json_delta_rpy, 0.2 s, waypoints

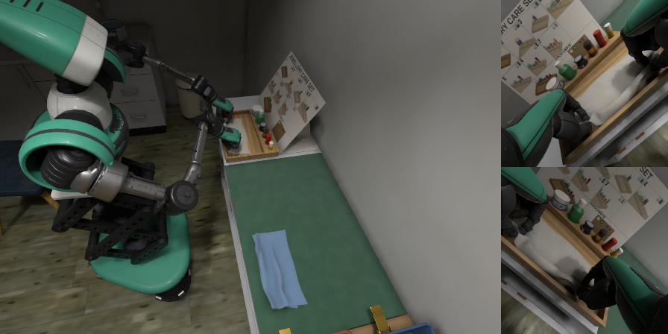R 498 89 25, 1 1 -100, 99 13 1, 0, tips 16 39 123, 16 55 124, 7 45 63, -10 43 56, -22 42 51. L 503 262 25, 2 0 -100, -99 17 -2, 0, tips 14 -38 124, 17 -52 125, 7 -45 63, -11 -43 56, -22 -42 51. Base. Camera 355 -725 863, 18 62 -76, 97 -23 5

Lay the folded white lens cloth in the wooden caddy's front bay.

{"right": {"position": {"x": 0.2, "y": -0.1, "z": -0.4}, "thumb": {"thumb_x": 0.0, "thumb_y": -3.0, "thumb_z": 0.0}, "index": {"index_x": 0.0, "index_y": 4.0, "index_z": 0.0}, "middle": {"middle_x": -1.0, "middle_y": -1.0, "middle_z": 4.0}, "ring": {"ring_x": 0.0, "ring_y": 0.0, "ring_z": 3.0}, "little": {"little_x": 0.0, "little_y": 0.0, "little_z": 2.0}}, "left": {"position": {"x": 0.2, "y": 0.0, "z": -0.5}, "thumb": {"thumb_x": 1.0, "thumb_y": 1.0, "thumb_z": -1.0}, "index": {"index_x": -1.0, "index_y": -3.0, "index_z": 0.0}, "middle": {"middle_x": 0.0, "middle_y": 1.0, "middle_z": 5.0}, "ring": {"ring_x": 1.0, "ring_y": 2.0, "ring_z": 3.0}, "little": {"little_x": 0.5, "little_y": 0.5, "little_z": 0.3}}}
